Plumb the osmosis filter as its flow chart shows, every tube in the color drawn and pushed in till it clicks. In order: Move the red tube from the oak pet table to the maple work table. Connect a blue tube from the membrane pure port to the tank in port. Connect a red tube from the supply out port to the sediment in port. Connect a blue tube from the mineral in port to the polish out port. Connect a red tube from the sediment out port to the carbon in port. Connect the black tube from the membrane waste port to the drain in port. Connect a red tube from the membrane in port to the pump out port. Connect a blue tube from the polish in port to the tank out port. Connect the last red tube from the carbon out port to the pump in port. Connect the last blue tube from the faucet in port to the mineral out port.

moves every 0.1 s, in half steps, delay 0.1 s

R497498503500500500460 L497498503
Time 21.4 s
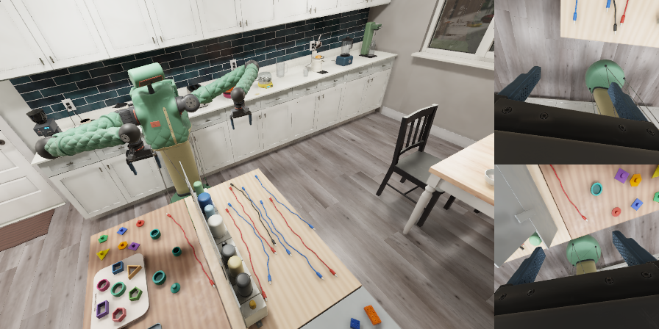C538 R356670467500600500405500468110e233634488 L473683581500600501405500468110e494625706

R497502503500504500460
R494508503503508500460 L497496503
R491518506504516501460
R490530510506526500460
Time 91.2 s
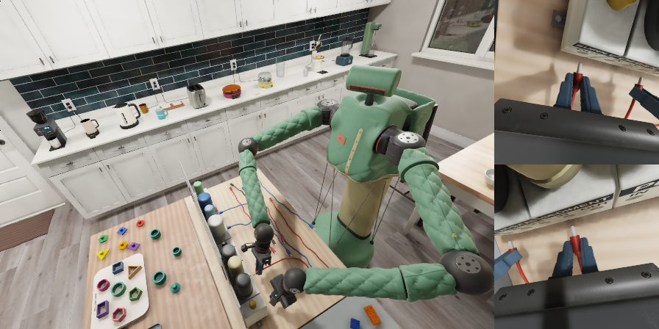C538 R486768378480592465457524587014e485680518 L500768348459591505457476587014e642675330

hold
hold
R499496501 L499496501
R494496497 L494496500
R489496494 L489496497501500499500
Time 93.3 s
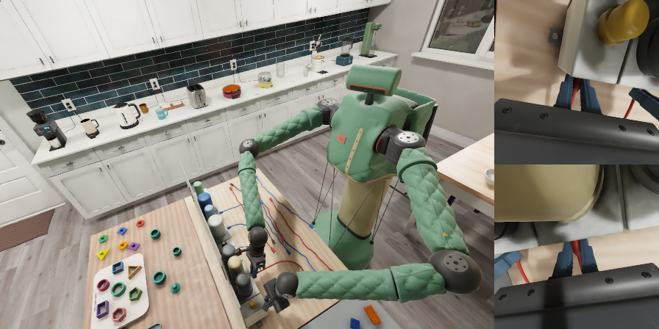C538 R479768374482592465457524587014e486681516 L493768345460591506457475587014e635675331

hold
hold
hold
hold
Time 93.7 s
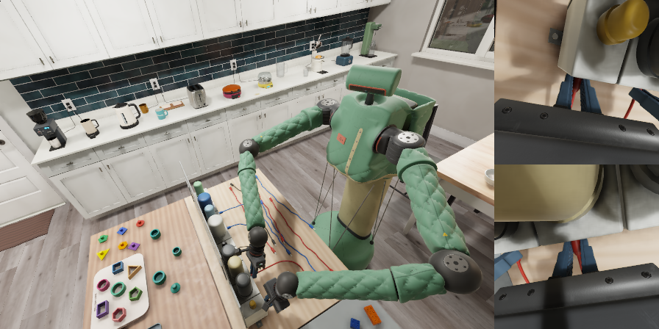C538 R479768374482592465457524587014e486681516 L493768345460591506457475587014e635675331

hold
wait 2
R501496504500500500510 L504494504499500501510
hold
hold
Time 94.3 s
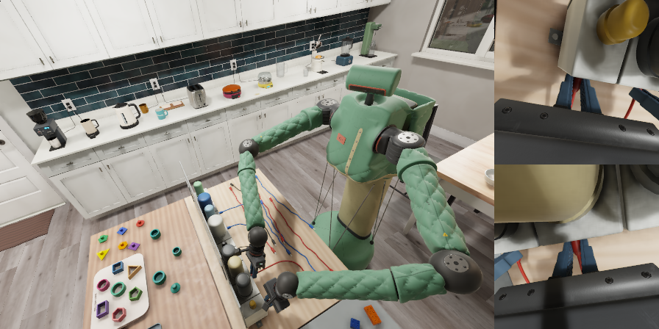C538 R479768374482592465457524587024e486681516 L493768345460591506458476587024e636675331

R501496504
R501494504500504503476 L501494501500498500476
R501488507500508503500 L503488500499494499500
R503478509501512501500 L506478500497486500500
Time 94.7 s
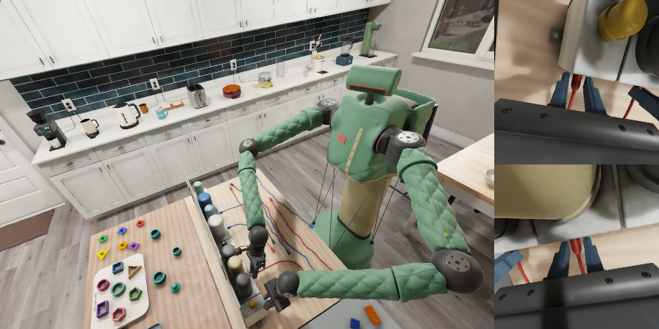C538 R480767374480592466460524588014e486680516 L494767345460591504455476586014e636675331

R503466514503520500500 L511466500496478499500
R502450523504526501514 L517452500496472499514
R504436535503530503500 L523438500496468499500
R502434557503532503500 L527442513494468497500
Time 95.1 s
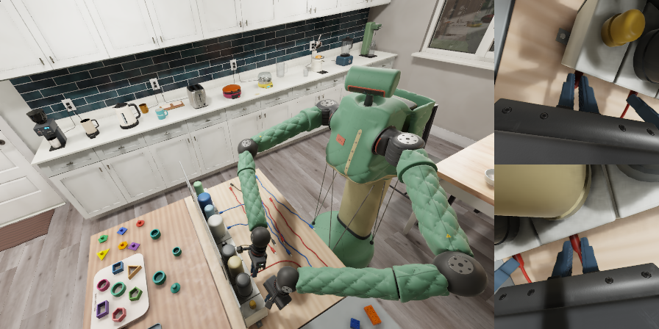C538 R480762377474592472473521594000e485674517 L496761343461592496441478577004e639671330

R499470576504530501500e491488520 L521470533496470496500
R490498590504528501500e488496531 L516496540496470496500e472506505
R484508596506528500500 L516510540496468496500e470504507
R485510603506528500500 L518510541497468497500e473504507
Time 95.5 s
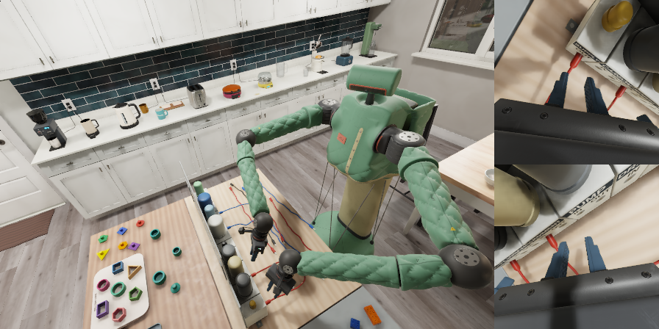C538 R479758396468593480493518598028e481670527 L500757352465592484425482563028e637669330

R490506610504528499500 L525508549499470496500e473508507
R491500614504528499500 L526500553499470496500
R492500616506528500500 L526500556496470496500
R491500614506526500500 L522500554496470496500
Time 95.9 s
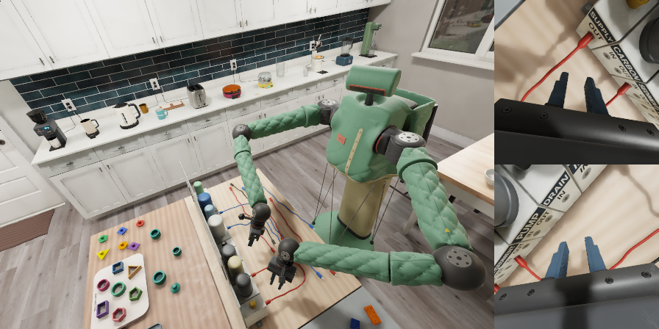C538 R476759418465593490513515598028e476668543 L505759361472593476412485545028e634670331

R490504613504526499500 L523504556499470496500
R488504612504528499500 L522504551499470496500
R490502610504528499500 L523504550499470496500
R491502612504526499500 L525504551499468496500
